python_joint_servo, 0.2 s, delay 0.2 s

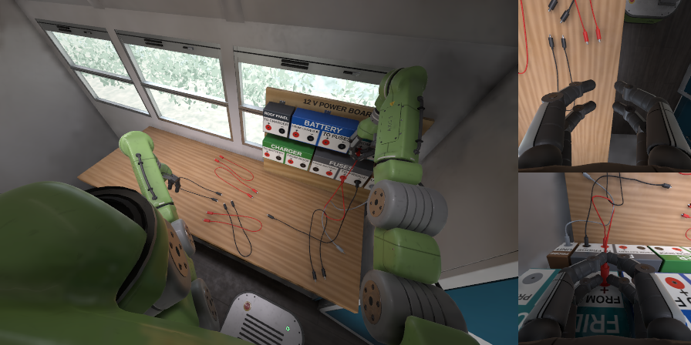R joints -8 51 46 21 118 149 33, 673 -112 378, 9 0 -100, -6 100 -1, 0, tips 19 -2 146, 18 8 147, -18 10 144, -18 -11 145. L joints 53 -17 84 50 68 -157 16, 323 526 223, 0 0 -100, -100 -2 0, 26, tips 18 21 147, 18 -21 147, -18 -21 147, -18 21 147. Torso joints 740. Base. Camera 99 32 824, 59 26 -76, 40 -92 0
right.servo_j([-0.147, 0.887, 0.803, 0.371, 2.058, 2.604, 0.582])
right.gripper.move(0.000)
right.move_thumb(0.019, -0.002, 0.146)
right.move_index(0.018, 0.008, 0.147)
right.move_middle(-0.018, 0.010, 0.144)
right.move_ring(-0.018, -0.011, 0.145)
left.servo_j([0.930, -0.301, 1.458, 0.873, 1.188, -2.744, 0.280])
left.gripper.move(0.026)
left.move_thumb(0.018, 0.021, 0.147)
left.move_index(0.018, -0.021, 0.147)
left.move_middle(-0.018, -0.021, 0.147)
left.move_ring(-0.018, 0.021, 0.147)
torso.move(0.740)
base.move(0.000, 0.000, 0.000)

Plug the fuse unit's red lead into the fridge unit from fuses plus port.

right.servo_j([-0.148, 0.867, 0.857, 0.346, 2.032, 2.632, 0.552])
right.gripper.move(0.027)
right.move_thumb(0.018, -0.023, 0.147)
right.move_index(0.018, 0.021, 0.146)
right.move_middle(-0.018, 0.024, 0.147)
right.move_ring(-0.018, -0.023, 0.148)
left.servo_j([0.931, -0.305, 1.462, 0.874, 1.189, -2.746, 0.280])
